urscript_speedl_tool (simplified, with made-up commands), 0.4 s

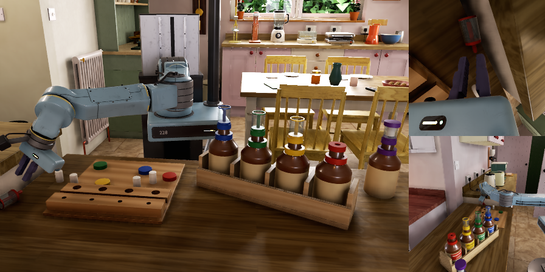R -451 383 774, -54 84 -10, -80 -48 35, 13. Base. Camera 464, 0 35 94, 100 -1 0

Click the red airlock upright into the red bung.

speedl(in_tool([-0.017, 0.010, 0.029, 0.31, 0.22, 0.13]), a=5)
rq_move(209)
set_base([0.000, 0.000, 0.000])
